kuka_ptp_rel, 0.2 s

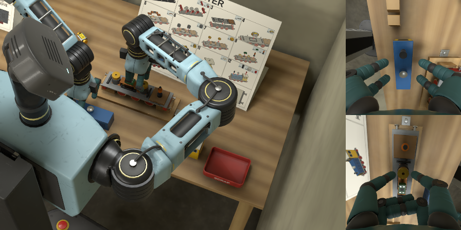R joints 91 19 -95 95 90 -85 -119, 442 -10 100, 0 0 -100, -97 -25 0, 29, tips 18 -23 131, 19 23 131, -19 -19 81, -19 12 105. L joints 119 28 -128 134 -86 56 106, 304 89 62, 0 0 -100, 98 17 0, 54, tips 19 35 118, 19 -35 118, -19 -35 118, -19 35 118. Torso joints 677. Base. Camera -388 -540 1459, 48 24 -84, 52 -85 6

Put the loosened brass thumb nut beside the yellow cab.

R: PTP_REL {A1 -0.25, A2 -0.29, A3 0.37, A4 -1.74, A5 -0.11, A6 -0.38, A7 22.44}
R: GRIP(29.2)
L: PTP_REL {A1 -0.04, A2 -0.03, A3 -0.04, A4 -0.01, A5 -0.07, A6 -0.04, A7 0.04}
L: GRIP(54.0)
